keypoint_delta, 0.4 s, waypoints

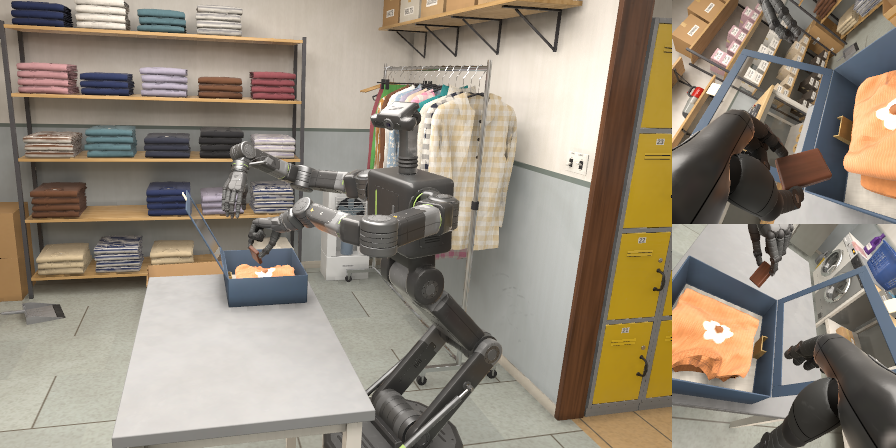R -325 481 1945, 0 100 0, -9 0 -100, 96, tips 15 -12 123, 21 105 124, 4 106 126, -13 106 121, -28 104 103. L -227 530 1656, -48 88 -5, 71 35 -61, 23, tips 15 -20 124, 15 -71 125, 6 -44 66, -10 -41 59, -21 -41 53. Base. Camera 713, 1 26 97, 100 -4 0

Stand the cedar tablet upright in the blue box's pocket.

R500500500t500501500i500500500m500500500r500500500l500501500 L484508547460475486490490477t501494499i501505499m500500500r500500501l501501501 B500500500
